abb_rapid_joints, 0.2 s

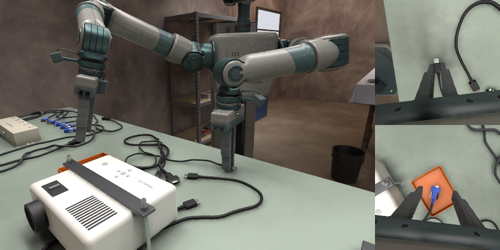R joints -30 120 16 100 98 -73 106, 536 -605 924, 3 -26 -97, -99 -13 0, 72. L joints 92 -10 -97 69 -86 83 -47, 586 -196 820, 0 0 -100, 81 -59 0, 15. Torso joints 593. Camera 1194 -345 1137, -95 6 -30, 7 100 -4
T_ROB_R: MoveAbsJ [-30.4,120.4,15.9,100.3,98.0,-72.5,106.2], vmax, fine, tool0;
T_ROB_R: g_MoveTo 72.2;
T_ROB_L: MoveAbsJ [91.8,-10.4,-97.2,69.1,-86.1,83.3,-46.7], vmax, fine, tool0;
T_ROB_L: g_MoveTo 15.0;
Set_torso [592.7];

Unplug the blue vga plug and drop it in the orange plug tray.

T_ROB_L: MoveAbsJ [92.8,-4.4,-97.1,76.4,-86.0,83.4,-43.7], vmax, fine, tool0;
T_ROB_L: g_MoveTo 0.2;
